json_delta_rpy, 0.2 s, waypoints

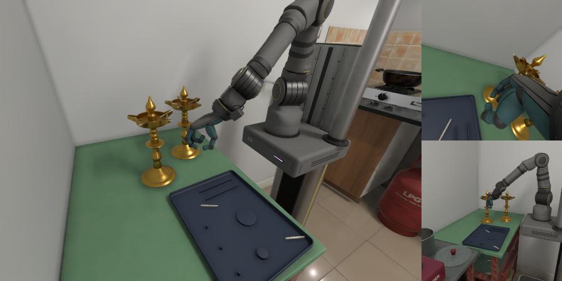R 461 69 184, 11 13 -99, 74 -67 0, 5, tips 15 26 90, 15 53 91, 6 36 62. Base. Camera 664 483 467, -44 -76 -48, -88 48 4

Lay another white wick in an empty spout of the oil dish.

{"arm": {"position": {"x": -6.2, "y": 13.9, "z": -18.3}, "rotation": {"roll": -1.2, "pitch": 0.8, "yaw": -12.5}, "thumb": {"thumb_x": 0.1, "thumb_y": 0.1, "thumb_z": 0.0}, "index": {"index_x": 0.0, "index_y": 0.0, "index_z": -0.1}, "middle": {"middle_x": 0.0, "middle_y": 0.1, "middle_z": -0.6}}, "base": {"forward": 0.2, "left": -0.1, "turn_left": 0.0}}
